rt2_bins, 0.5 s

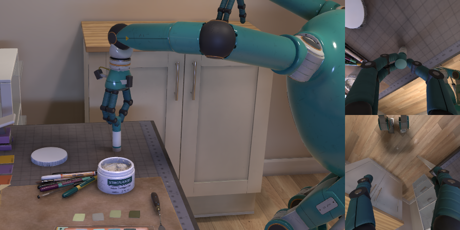R 365 73 1073, 0 0 -100, 0 100 0, 126, tips 0 -75 146, 12 74 147, -12 74 147. L 457 545 859, 1 6 -100, 0 -100 -6, 15, tips 0 16 145, 12 -17 146, -12 -16 146. Camera -503 1720 1465, 51 -78 -36, -83 -56 4

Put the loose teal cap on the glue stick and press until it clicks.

0 128 128 128 128 128 128 0 128 128 128 128 128 128 128 128 128 128 128 122 127 128 128 255 128 128 128 128 128 128 128 128 128
